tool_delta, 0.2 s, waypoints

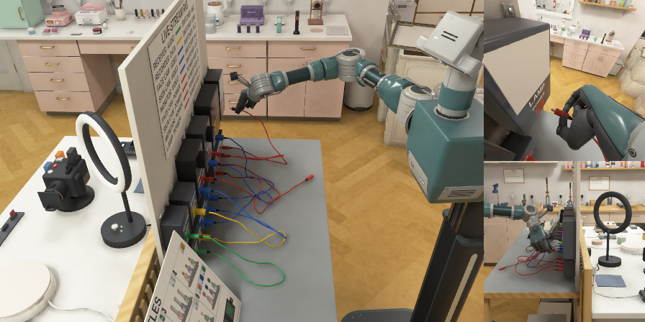R -46 808 1467, -48 88 5, 10 0 100, 0, tips 19 36 107, 18 56 109, 7 45 63, -10 43 56, -22 42 51. Base. Camera 972, -2 58 81, 100 3 0

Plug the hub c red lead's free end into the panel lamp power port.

R507500509502490496500t503527479i507474477m500500500r500500500l501499500 B500500500
